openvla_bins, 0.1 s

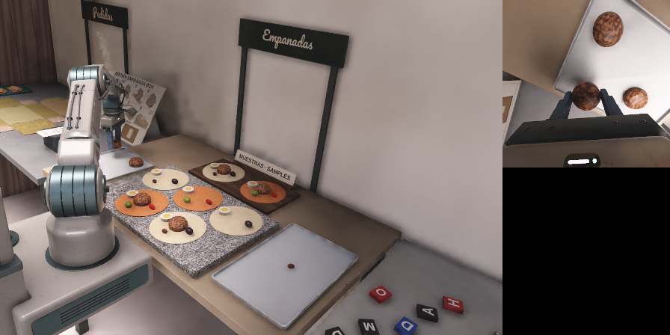R -545 -96 1546, -9 91 42, -15 40 -90, 54. Base. Camera 1489, 9 -90 -42

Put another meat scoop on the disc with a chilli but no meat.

130 126 126 128 128 128 122 128 128 128
